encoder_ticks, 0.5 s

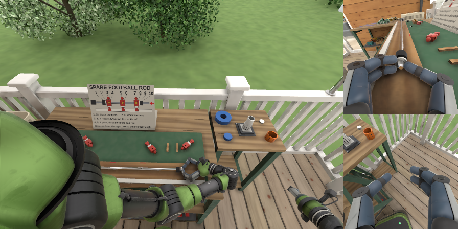R joints 28 -11 132 47 -85 75, 499 -331 184, 67 -22 -71, -30 -95 0, 39, tips 0 -29 146, 12 28 147, -12 28 147. L joints -36 20 55 -66 -108 -159, 425 154 48, -48 85 -20, 87 44 -21, 13, tips 0 15 129, 12 -15 130, -12 -15 131. Torso joints 630. Base. Head 29 47. Camera 102 37 837, 60 33 -73, 48 -88 0
2362,1923,3552,2579,1077,2899,39,0,-29,146,12,28,147,-12,28,147,1633,2277,2669,1297,817,238,13,0,15,129,12,-15,130,-12,-15,131,630,0,0,2048,2372,2582

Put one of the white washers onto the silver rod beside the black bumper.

2362,1923,3552,2579,1077,2899,40,0,-29,145,12,27,146,-12,27,146,1633,2276,2670,1297,816,238,15,0,17,129,12,-17,131,-12,-17,131,630,0,0,2048,2372,2582
